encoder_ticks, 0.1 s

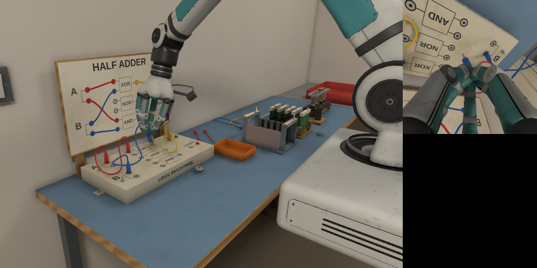R joints 4 31 98 21 51 -82, 630 31 151, 6 27 -96, 42 87 27, 8, tips 0 -10 149, 5 1 144, 7 12 149, -7 10 149, -4 1 144. Torso joints 714. Base. Camera 24 591 440, 56 -75 -35, -80 -61 1
2094,2398,3158,2286,2632,1114,8,0,-10,149,5,1,144,7,12,149,-7,10,149,-4,1,144,714,0,0,2048

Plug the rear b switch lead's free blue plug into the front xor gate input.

2137,2494,3030,2383,2690,980,0,0,2,143,-8,1,136,4,4,145,-2,3,144,8,1,137,714,0,0,2048
